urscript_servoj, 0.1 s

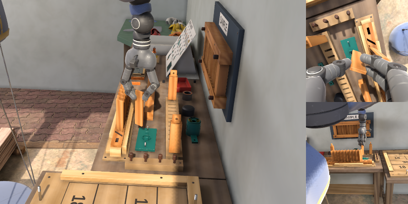R joints 105 39 -119 94 -69 12 -16, 817 -282 193, -2 3 -100, -94 34 3, 23, tips 0 -24 176, 15 16 175, -15 27 179. Torso joints 820. Base. Camera 909 -1468 698, -3 91 -41, 100 5 4
servoj([1.8412, 0.6803, -2.0801, 1.6452, -1.2068, 0.2092, -0.2800])
rq_move(217)
set_thumb([0.000, -0.024, 0.176])
set_index([0.015, 0.016, 0.175])
set_middle([-0.015, 0.027, 0.179])
set_torso([0.820])
set_base([0.000, 0.000, 0.0000])

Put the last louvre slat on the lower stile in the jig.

servoj([1.8499, 0.7423, -2.0910, 1.6700, -1.2185, 0.1961, -0.2476])
rq_move(242)
set_thumb([0.000, -0.015, 0.173])
set_index([0.015, 0.015, 0.175])
set_middle([-0.015, 0.013, 0.175])
set_base([0.000, 0.000, 0.0002])
